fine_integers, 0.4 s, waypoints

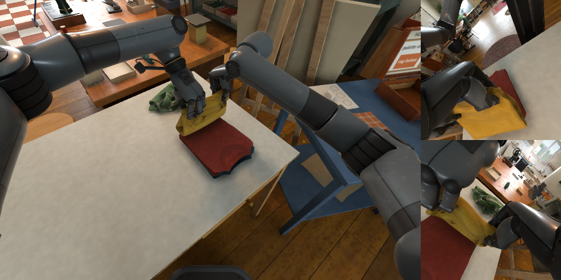R 672 -32 908, -2 -1 -100, 73 69 -2, 10, tips 14 28 124, 24 54 126, 6 54 126, -13 49 121. L 580 66 909, 0 0 -100, 69 73 0, 10, tips 18 -26 124, 24 -52 125, 6 -53 124, -13 -50 122. Base. Head 0 52. Camera 125 0 1352, 62 0 -79, 0 -100 0
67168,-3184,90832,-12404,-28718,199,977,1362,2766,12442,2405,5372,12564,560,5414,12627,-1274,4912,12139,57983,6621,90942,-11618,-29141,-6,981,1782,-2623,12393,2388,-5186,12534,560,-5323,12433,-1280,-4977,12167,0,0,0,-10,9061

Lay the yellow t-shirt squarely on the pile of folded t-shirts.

61284,-7751,82869,-12427,-28735,307,49,1869,5362,11643,2317,4047,12066,560,4414,12127,-1283,4799,12118,52196,2034,82889,-11619,-29145,11,45,1859,-4932,11700,2282,-3711,11962,560,-4828,12194,-1223,-4759,12068,1,0,0,11,9059
